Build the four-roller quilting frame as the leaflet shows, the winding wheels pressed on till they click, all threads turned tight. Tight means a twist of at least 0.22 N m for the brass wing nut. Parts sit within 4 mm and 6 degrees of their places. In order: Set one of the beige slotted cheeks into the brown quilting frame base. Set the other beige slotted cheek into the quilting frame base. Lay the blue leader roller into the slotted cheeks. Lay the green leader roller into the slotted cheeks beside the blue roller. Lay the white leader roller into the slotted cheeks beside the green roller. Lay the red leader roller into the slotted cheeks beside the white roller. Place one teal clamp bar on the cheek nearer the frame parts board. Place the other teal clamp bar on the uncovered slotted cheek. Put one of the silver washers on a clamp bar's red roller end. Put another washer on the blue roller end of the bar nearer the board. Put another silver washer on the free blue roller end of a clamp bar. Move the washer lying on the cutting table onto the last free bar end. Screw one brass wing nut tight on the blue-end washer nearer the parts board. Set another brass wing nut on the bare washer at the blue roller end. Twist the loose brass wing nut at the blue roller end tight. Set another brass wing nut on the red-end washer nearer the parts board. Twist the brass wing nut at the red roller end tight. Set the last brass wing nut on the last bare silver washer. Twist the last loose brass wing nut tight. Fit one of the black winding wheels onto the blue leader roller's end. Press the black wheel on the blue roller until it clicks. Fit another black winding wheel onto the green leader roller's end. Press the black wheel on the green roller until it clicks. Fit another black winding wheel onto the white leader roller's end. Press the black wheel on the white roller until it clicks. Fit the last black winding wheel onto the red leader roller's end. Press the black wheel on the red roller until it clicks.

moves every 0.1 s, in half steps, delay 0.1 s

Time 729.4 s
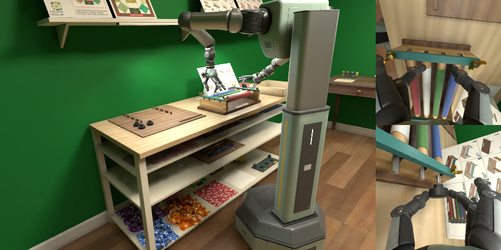C520 R616601747415551490452430552035t500474644i523578645m500527646r477578645e710520692 L538588666503600497432504573051t500535645i523398629m500467647r477399631e501479614

R506486491
R498500500
R498504502
hold
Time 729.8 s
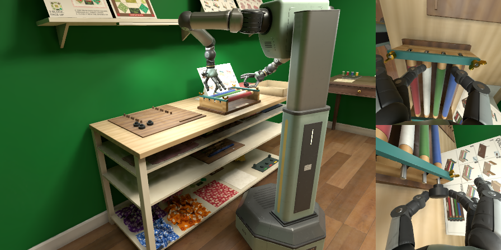C520 R618597745415551490452430552035t500474644i523578645m500527646r477578645e715518691 L538587666503600497432504573051t500535645i523398629m500467647r477399631e501479614

hold
hold
hold
R495504503
